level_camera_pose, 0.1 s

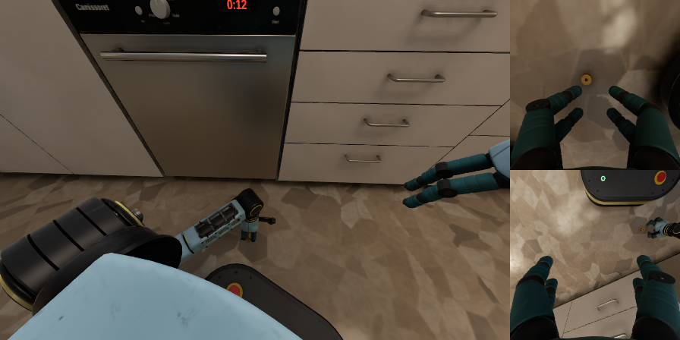R 306 228 119, 0 100 0, -85 0 52, 112, tips 19 -66 131, 19 66 131, -19 66 131, -19 -66 131. L -19 696 280, -1 100 0, -15 0 -99, 36, tips 18 27 131, 19 -26 131, -19 -26 131, -19 26 131. Base. Head 32 49. Camera 831, 0 75 66, 100 0 0
R577557280500600500415500552112t500500500i500500500m500500500r500500500 L495674320499600500485500401036t500500500i500500500m500500500r500500500 B500500500 E500500

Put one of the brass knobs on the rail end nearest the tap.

L492685325500600500490500401040t500502500i500497500m500497500r500503500
